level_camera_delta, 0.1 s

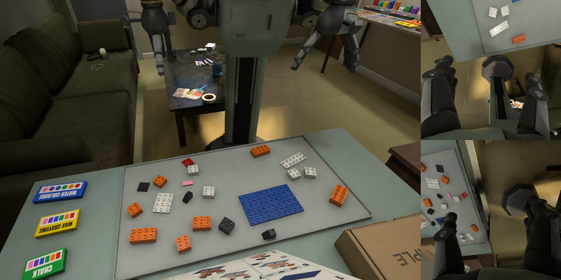R -159 251 683, 0 100 -1, -12 1 99, 126, tips 0 -75 145, 23 74 147, 0 74 147, -23 74 147. L 310 245 602, 0 100 0, -100 0 5, 126, tips 0 76 145, 23 -74 147, 0 -74 147, -23 -74 147. Base. Camera 560, -2 65 76, 100 3 0

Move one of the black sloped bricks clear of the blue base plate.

R501501496500500500500 L501502496501500500500 B538495509
